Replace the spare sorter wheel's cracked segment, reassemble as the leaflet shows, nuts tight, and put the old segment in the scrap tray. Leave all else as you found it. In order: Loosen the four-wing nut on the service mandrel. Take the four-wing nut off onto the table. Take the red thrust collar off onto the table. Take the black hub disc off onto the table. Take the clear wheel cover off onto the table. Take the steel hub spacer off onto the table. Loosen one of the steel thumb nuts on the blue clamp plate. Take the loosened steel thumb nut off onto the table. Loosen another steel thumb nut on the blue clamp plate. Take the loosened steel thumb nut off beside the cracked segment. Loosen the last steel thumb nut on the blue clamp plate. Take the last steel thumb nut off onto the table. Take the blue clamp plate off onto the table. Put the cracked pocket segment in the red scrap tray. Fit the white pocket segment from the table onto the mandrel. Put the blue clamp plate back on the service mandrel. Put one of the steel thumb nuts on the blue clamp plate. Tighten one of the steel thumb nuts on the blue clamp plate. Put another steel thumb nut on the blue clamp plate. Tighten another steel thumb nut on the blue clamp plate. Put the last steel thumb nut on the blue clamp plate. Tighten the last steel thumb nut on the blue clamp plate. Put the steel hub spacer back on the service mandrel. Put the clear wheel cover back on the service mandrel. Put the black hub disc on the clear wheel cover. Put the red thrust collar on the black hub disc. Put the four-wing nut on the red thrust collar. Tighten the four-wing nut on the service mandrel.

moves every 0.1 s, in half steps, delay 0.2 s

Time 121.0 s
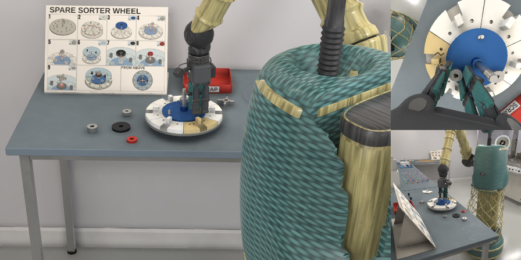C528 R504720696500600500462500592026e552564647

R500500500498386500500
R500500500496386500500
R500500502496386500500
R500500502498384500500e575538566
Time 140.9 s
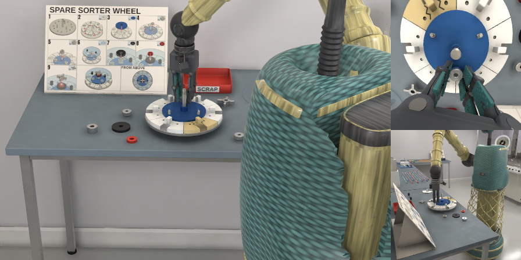C528 R493720715500600501402500518026e568578673

R502500500498384500500e558546551
R502500500498384500500
R502500500498384500500e551548542
R502500500498386500500
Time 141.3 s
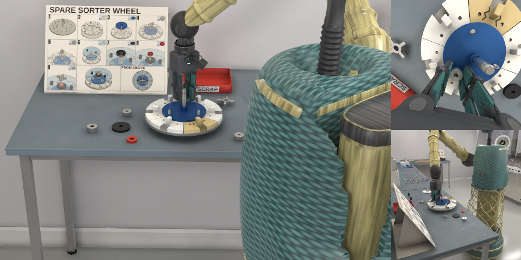C528 R493720715500600501423500436026e581587684

R502500500498390500500e541548536
R500500500498390498500
R502500500498388498500e534546529
R502500500498390500500
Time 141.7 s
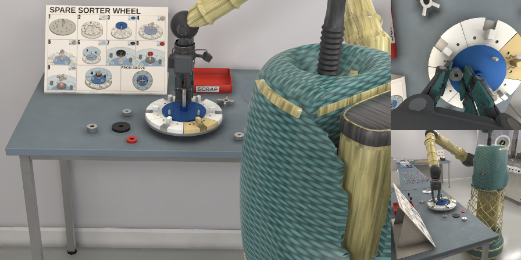C528 R493720715500600501497501400026e590596692

R502500500498390500500e528542524
R502500500498392500500
R502500500498392498500e521538518
R500500500498394498500
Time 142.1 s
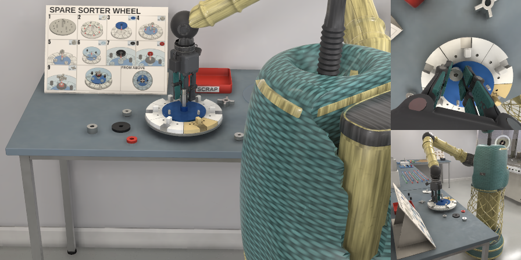C528 R493720715499600501571501430026e597605697

R500500500498396498500e515534515
R500500500498394498500
R502500500498394498500e513532513
R502500498498394498500
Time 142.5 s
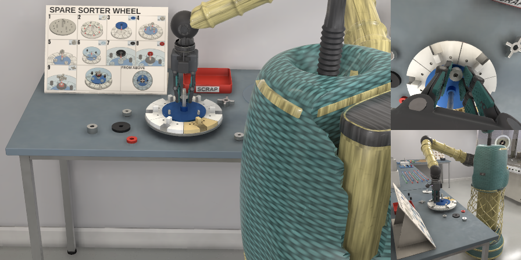C528 R493719715499600500600501502026e601612701

R502500498498394498500
R500500498500396498500e509524509
R500500498500410498500
R500500498498430498500
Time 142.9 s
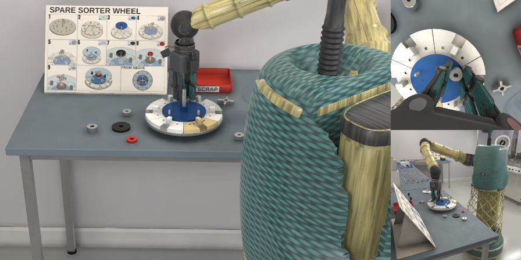C528 R493719715500600500569500573026e604618703

R500500498500458498500
hold
hold
R502500498500500500510
